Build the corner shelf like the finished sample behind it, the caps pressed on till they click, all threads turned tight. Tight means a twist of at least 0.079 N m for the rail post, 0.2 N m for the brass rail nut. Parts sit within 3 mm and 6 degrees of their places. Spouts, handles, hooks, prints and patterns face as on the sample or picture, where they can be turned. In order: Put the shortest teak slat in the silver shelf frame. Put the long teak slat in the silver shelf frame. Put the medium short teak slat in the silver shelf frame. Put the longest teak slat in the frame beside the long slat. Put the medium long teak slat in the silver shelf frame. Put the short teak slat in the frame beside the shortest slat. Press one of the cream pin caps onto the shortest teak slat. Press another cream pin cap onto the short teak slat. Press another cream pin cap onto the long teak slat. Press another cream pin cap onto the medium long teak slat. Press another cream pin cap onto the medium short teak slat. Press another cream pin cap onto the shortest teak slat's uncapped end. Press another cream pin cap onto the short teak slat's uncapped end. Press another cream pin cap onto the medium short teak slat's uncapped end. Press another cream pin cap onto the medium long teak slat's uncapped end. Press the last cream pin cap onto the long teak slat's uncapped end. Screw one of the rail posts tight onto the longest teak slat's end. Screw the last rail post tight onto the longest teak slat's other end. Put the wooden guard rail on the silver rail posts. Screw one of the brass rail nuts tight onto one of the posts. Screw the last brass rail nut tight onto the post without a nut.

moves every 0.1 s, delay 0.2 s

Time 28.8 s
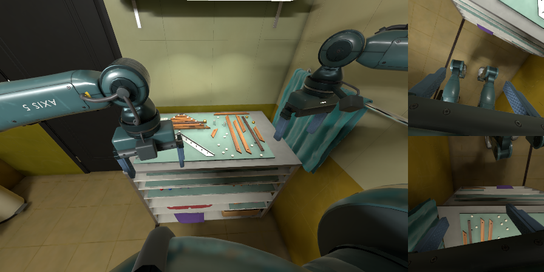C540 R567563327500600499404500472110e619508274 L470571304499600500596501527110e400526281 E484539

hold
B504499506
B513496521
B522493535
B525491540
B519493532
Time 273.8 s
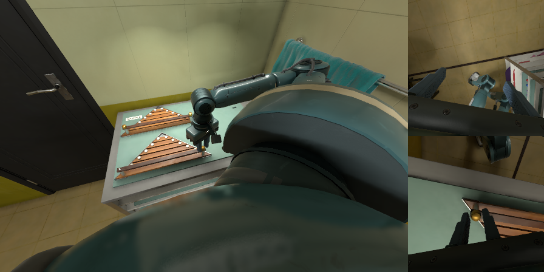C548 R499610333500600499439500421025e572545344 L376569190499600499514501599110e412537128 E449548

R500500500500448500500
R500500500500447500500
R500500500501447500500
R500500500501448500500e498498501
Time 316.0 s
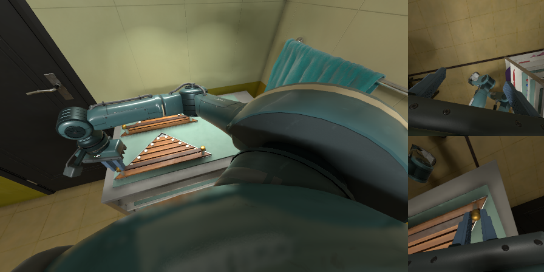C548 R425610312501600500400501502018e492561342 L376569190499600499514501599110e412537128 E449548

hold
R500499500500500500510
R500499500500500500507
R500500500
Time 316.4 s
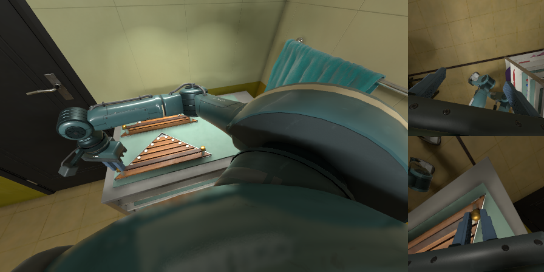C548 R425610312501600500400501506019e492561342 L376569190499600499514501599110e412537128 E449548

hold
R500500500500496499500
R500500500500478499500
R500500500500459500500
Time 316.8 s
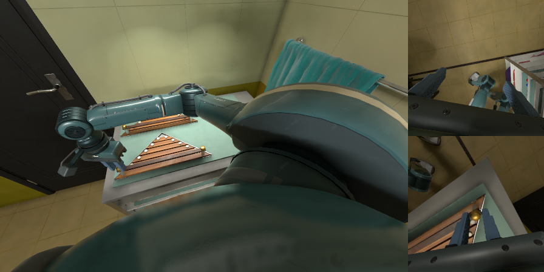C548 R425610312501600500400501506025e492561342 L376569190499600499514501599110e412537128 E449548

R500500500500451500500
R500500500500450500500
R500500500500450500500
R500500500500450500500e501492503
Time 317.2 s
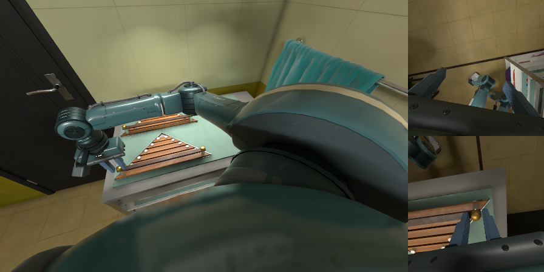C548 R424610312501600500415501447025e492559342 L376569190499600499514501599110e412537128 E449548

R500500500500449500500
R500500500500449500500
R500500500500450500500
R500500501500449500500
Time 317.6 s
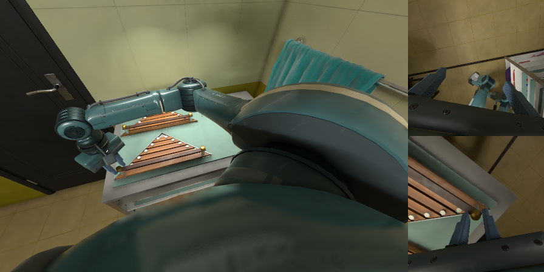C548 R425610312501600500476501403025e492556343 L376569190499600499514501599110e412537128 E449548

R500500500500449500500
R500500500500450500500e499493501
R500500500500450500500
R500500500500449500500
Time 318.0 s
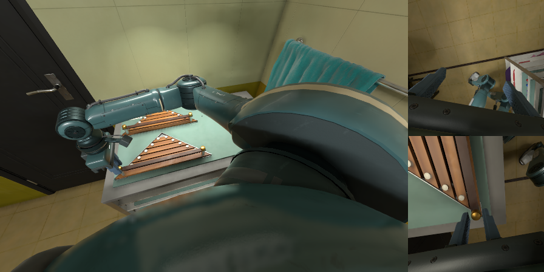C548 R424610312501600500551500414025e491554344 L376569190499600499514501599110e412537128 E449548

R500500500500449500500
R500500500500450500500
R500500500500449500500
R500500500500449500500
